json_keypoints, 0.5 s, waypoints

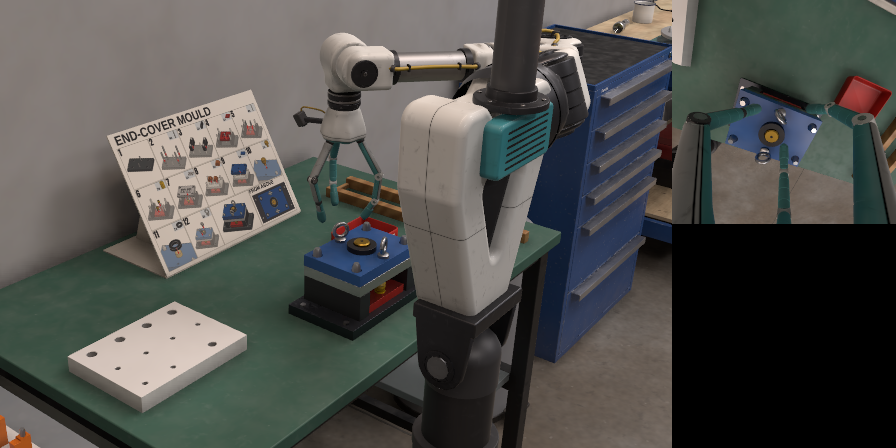R 451 -327 1024, 0 -1 -100, -15 -99 1, 78, tips 0 -46 200, 39 23 200, -39 22 200. Base. Camera -494 964 1735, 54 -73 -42, -80 -60 3
{"arm": {"points": [450.8, -326.6, 1144.2, 458.8, -279.1, 1024.0, 443.7, -375.5, 1024.4], "thumb": [0.0, -45.9, 199.6], "index": [38.8, 22.7, 199.8], "middle": [-38.7, 22.3, 199.9]}, "base": [0.0, 0.0, 0.000]}

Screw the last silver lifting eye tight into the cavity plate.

{"arm": {"points": [485.1, -343.5, 1148.7, 443.2, -278.9, 1026.3, 532.7, -413.2, 1031.2], "thumb": [0.0, -79.0, 199.8], "index": [68.5, 39.7, 200.0], "middle": [-68.7, 39.2, 200.1]}, "base": [-0.7, -0.8, 0.000]}
